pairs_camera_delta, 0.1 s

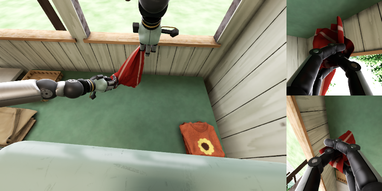R 19 -209 486, -3 12 99, -6 99 -12, 0, tips 0 9 139, 23 -11 140, 0 18 151, -23 -11 141. L -173 -85 643, 48 -25 84, -72 -66 21, 0, tips 0 -7 140, 23 13 139, 0 -20 151, -23 11 140. Base. Head 5 57. Camera 801, 0 -54 -84

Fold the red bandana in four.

R: position x=-10 y=-6 z=-5 rotation rx=-0.1 ry=+1.3 rz=-0.8 thumb thumb_x=+0 thumb_y=+12 thumb_z=-10 index index_x=+0 index_y=+0 index_z=+0 middle middle_x=+0 middle_y=-31 middle_z=-13 ring ring_x=+0 ring_y=-2 ring_z=-1 | L: position x=+17 y=+12 z=+12 rotation rx=+0.4 ry=+2.7 rz=-7.1 thumb thumb_x=+0 thumb_y=-14 thumb_z=-12 index index_x=+0 index_y=+1 index_z=+0 middle middle_x=+0 middle_y=+32 middle_z=-13 ring ring_x=+0 ring_y=-1 ring_z=+0 | base forward=+0 left=+0 turn_left=+0.0 | head pan=-0.1 tilt=-0.1
